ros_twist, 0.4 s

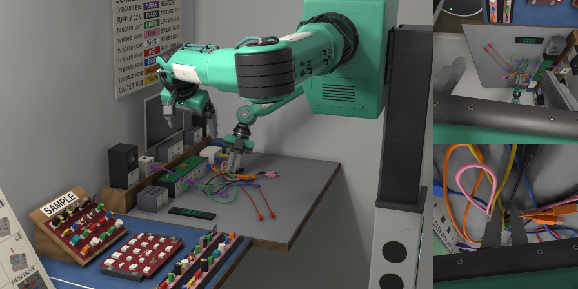R 522 -396 38, 13 40 -91, -92 -29 -26, 13. L 377 307 389, 3 -51 -86, 99 -11 9, 110. Base. Camera -227 1705 803, 34 -89 -29, -93 -36 1

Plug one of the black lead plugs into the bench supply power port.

right_twist: {linear: {x: 0.002, y: 0.001, z: -0.002}, angular: {x: 0.00, y: 0.00, z: 0.00}}
right_gripper: {position: 0.000}
left_twist: {linear: {x: 0.000, y: 0.000, z: 0.000}, angular: {x: 0.00, y: 0.00, z: 0.00}}
left_gripper: {position: 0.110}
cmd_vel: {linear: {x: 0.000, y: 0.000}, angular: {z: 0.000}}
